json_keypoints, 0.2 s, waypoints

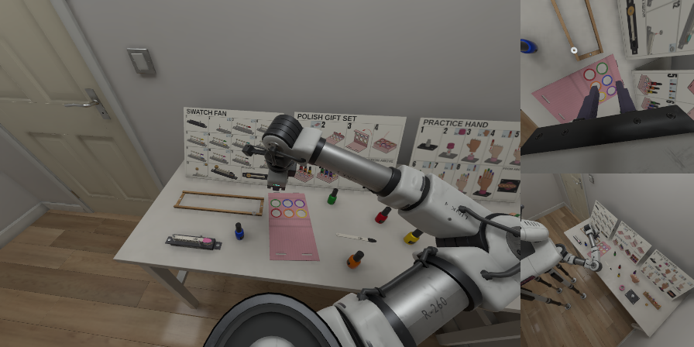R 644 21 160, 36 2 -93, 93 -1 36, 31. Base. Camera 253 13 545, 73 11 -67, 15 -99 0
{"arm": {"points": [600.7, 18.6, 272.3, 620.3, 21.2, 151.2, 667.9, 20.8, 169.6]}, "base": [0.0, 0.0, 0.000]}

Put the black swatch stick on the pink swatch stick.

{"arm": {"points": [599.3, -36.4, 272.4, 615.7, -29.6, 150.4, 668.1, -30.2, 170.3]}, "base": [0.2, 0.1, 0.000]}
